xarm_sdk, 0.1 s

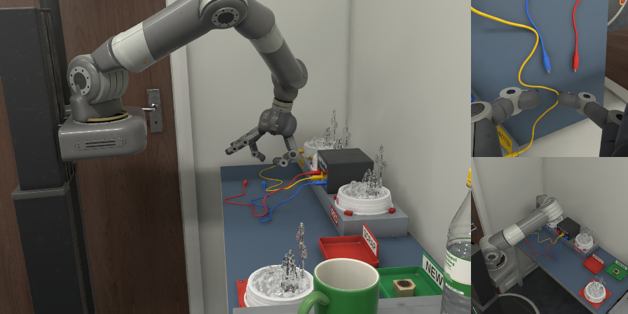R 526 116 870, -20 18 -96, -87 41 26, 23, tips 0 -25 157, 30 122 159, 0 22 160, -30 123 158. Camera 190 -1255 1303, 16 95 -28, 98 -18 -4
arm.set_servo_cartesian([525.9, 116.3, 869.8, 165.0, 4.1, -116.2])
arm.set_gripper_position(128)
arm.move_thumb(0.0, -24.7, 157.4)
arm.move_index(30.3, 122.4, 159.1)
arm.move_middle(0.0, 21.5, 159.9)
arm.move_ring(-30.3, 123.1, 158.5)

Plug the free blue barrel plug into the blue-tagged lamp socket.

arm.set_servo_cartesian([516.9, 106.9, 866.6, 169.0, 4.1, -107.9])
arm.move_thumb(0.0, -24.5, 157.5)
arm.move_index(30.3, 125.9, 155.7)
arm.move_middle(0.0, 21.6, 159.8)
arm.move_ring(-30.3, 125.6, 156.7)
